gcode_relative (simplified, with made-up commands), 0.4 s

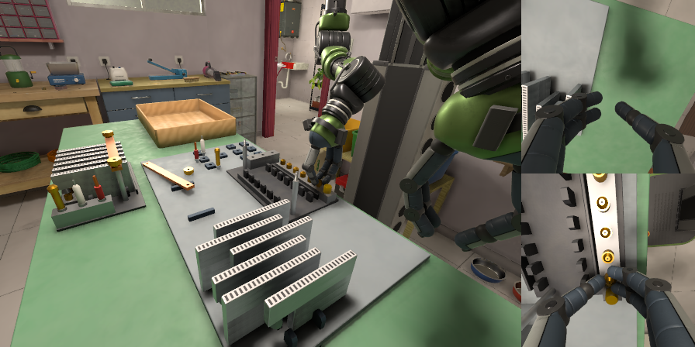R 406 126 62, 5 0 -100, -100 0 -5, 4, tips 0 -12 145, 12 8 146, -12 10 146. L 524 419 178, 0 0 -100, -16 99 0, 16, tips 0 17 145, 12 -16 146, -12 -16 146. Base. Camera 804 479 348, -48 -74 -47, -85 53 2

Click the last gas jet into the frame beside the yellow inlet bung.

T1 G91 G1 X0.0 Y0.3 Z-2.6 A0.0 B0.0 C0.0 S0.0
T1 M100 (thumb) 0.0 -6.5 3.3
T1 M100 (index) 0.0 4.4 2.4
T1 M100 (middle) 0.0 5.6 2.7
T2 G91 G1 X0.0 Y0.0 Z0.0 A0.0 B0.0 C0.0 S16.2
